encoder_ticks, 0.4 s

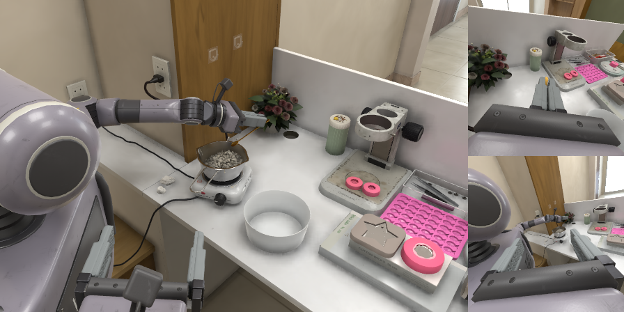R joints 58 44 -10 136 -65 58 8, 271 -85 448, 5 100 -7, 99 -6 -9, 94. L joints 125 107 -125 112 -146 34 49, 476 575 219, 90 28 -33, 28 -96 -3, 6. Torso joints 294. Camera 348 -407 802, 4 81 -58, 100 -5 0
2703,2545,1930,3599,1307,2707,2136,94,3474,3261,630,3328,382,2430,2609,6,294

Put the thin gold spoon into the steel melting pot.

2704,2545,1930,3599,1307,2707,2136,94,3483,3269,622,3321,356,2429,2634,4,294
